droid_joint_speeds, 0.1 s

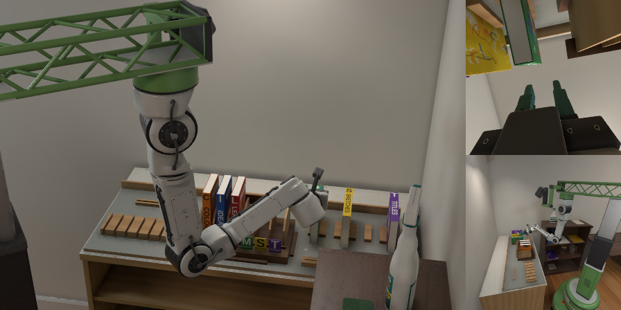R joints 11 0 -16 110 54 -60 127, 838 168 178, 58 76 -30, -80 61 0, 35. Torso joints 589. Base. Camera -151 -1291 1260, 39 79 -48, 89 -45 0

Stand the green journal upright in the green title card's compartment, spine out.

[-0.28, 0.51, -0.25, -0.31, -0.82, -0.32, 0.82, 0.63, 0.000, 0.000, 0.000, 0.00]
